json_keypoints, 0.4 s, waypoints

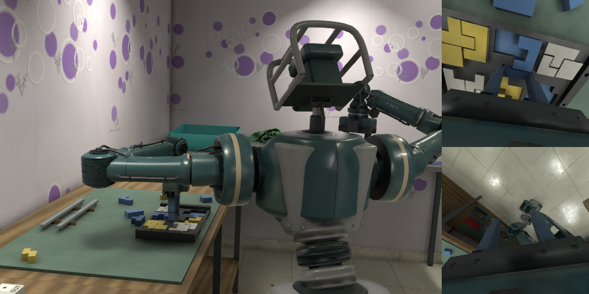R 341 -271 221, -1 0 -100, -78 -62 0, 57. L 323 323 40, 0 0 -100, 94 -33 0, 43. Base. Camera -1118 485 499, 96 -20 -17, -20 -98 3
{"right": {"points": [342.2, -271.2, 340.8, 371.6, -247.0, 220.6, 311.2, -295.3, 221.0]}, "left": {"points": [323.1, 323.1, 159.8, 352.7, 313.1, 39.8, 293.6, 333.9, 39.8]}, "base": [0.0, 0.0, 0.000]}

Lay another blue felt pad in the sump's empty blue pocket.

{"left": {"points": [323.1, 323.1, 160.0, 359.8, 310.6, 40.0, 286.5, 336.4, 40.0]}, "base": [0.1, 0.0, 0.000]}
